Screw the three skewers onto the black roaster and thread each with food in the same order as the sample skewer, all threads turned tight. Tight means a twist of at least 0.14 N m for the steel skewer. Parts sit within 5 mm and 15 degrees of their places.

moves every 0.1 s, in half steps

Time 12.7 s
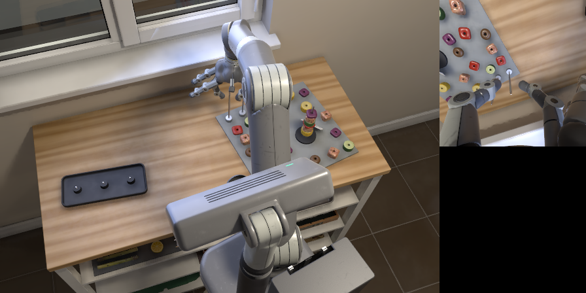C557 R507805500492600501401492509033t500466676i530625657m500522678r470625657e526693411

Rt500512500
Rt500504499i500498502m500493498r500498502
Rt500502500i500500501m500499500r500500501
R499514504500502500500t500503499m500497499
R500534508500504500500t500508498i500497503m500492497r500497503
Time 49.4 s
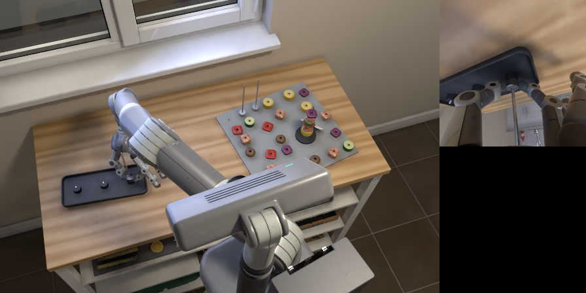C557 R420848442497588452596489474020t500476675i530614665m500520677r470615665e460733402

R504498499500532500500i500492505r500492506
R504498499500544500500i500492505r500492505
R504498499500546500500i500492505r500493504
R504500499500548500500i500492505r500495503
R504498499500548500500i500492504r500494503
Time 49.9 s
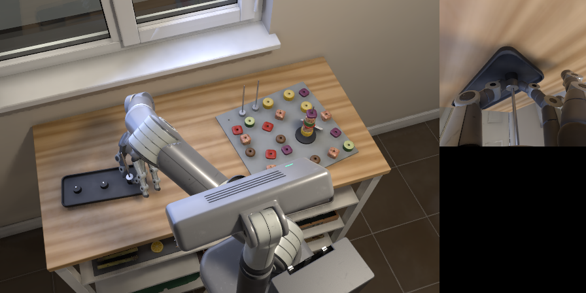C557 R420848442479588456579489440020t500476675i530603672m500519677r470605671e461727399

R503498497500546500500i500493503r500494503
R501500496500546500500i500494503
R501498496500546500500r500495502
R502498494500546500500
R499500496501534498500r500496502
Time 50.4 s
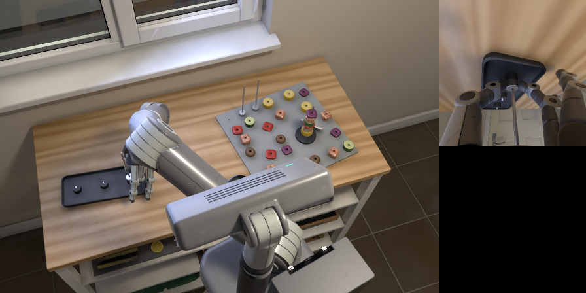C557 R421848441461587471543489410020t500476675i530595676m500519677r470597675e461720392

R499498498501516498500
hold
hold
R498500499500496500500t500514495m500480492
R498500499500494500500t500504499m500494498
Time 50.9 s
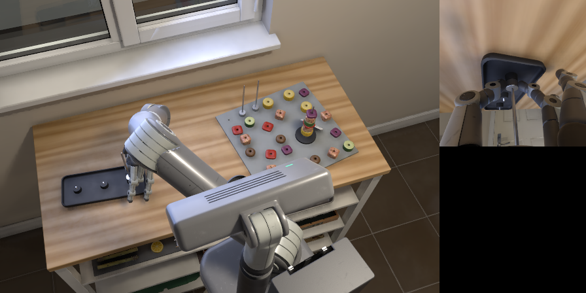C557 R421848441461588472542490410020t500476675i530594677m500519677r470595676e461719391

R498500499500494500500t500499500m500501500
R500498500498494499500t500498500m500502500
R509486505498496499500t500497500m500503500
R522474510500498500500t500496500i500502499m500505500r500502499
R531466515500496500500t500493500i500516491m500508500r500516491
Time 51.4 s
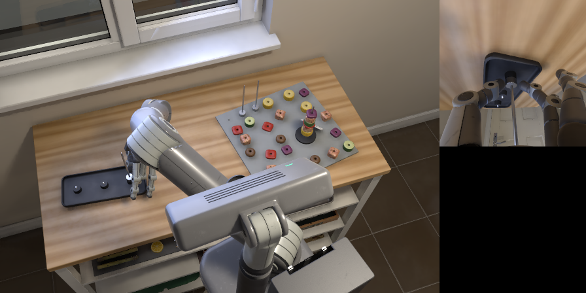C557 R424844443463588470545489412030t500471676i530596676m500524678r470596676e462717392

R534468518500492500500t500496500i500520488r500519489
R542474528501478498500t500497500i500519488r500519488
R550478537504458495500i500514490r500515489
R565478551506436493500i500510492m500501501r500511492
R575478558508418494500i500507494
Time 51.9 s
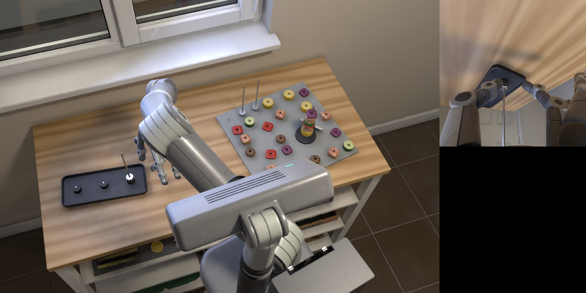C557 R439837453479590462576490436040t500467676i530621660m500530678r470623658e469716399

R577480561508408494500r500503497e515522542
R573480558510402494500
R567482550511400497500i500501499r500503497
R566482547513400499500r500503497
R566482547514400502500
